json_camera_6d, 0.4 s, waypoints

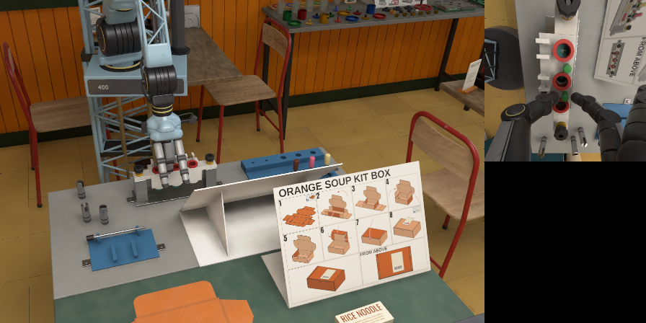R -233 8 1545, -2 85 53, 34 50 -80, 20, tips 0 -23 175, 30 125 157, 0 21 178, -30 125 157. Base. Camera 1786, 3 -83 -55
{"arm": {"position": [-0.233, 0.008, 1.545], "rotation": [0.940, -0.166, 0.299, 0.341, 0.500, -0.796], "gripper": 0.020, "thumb": [0.000, -0.023, 0.175], "index": [0.030, 0.125, 0.157], "middle": [0.000, 0.021, 0.178], "ring": [-0.030, 0.125, 0.157]}, "base": [0.000, 0.000, 0.000]}

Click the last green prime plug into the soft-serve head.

{"arm": {"position": [-0.233, 0.008, 1.545], "rotation": [0.940, -0.166, 0.299, 0.341, 0.498, -0.797], "gripper": 0.010, "thumb": [0.000, -0.019, 0.176], "index": [0.030, 0.124, 0.157], "middle": [0.000, 0.014, 0.178], "ring": [-0.030, 0.125, 0.157]}, "base": [0.000, 0.000, 0.000]}
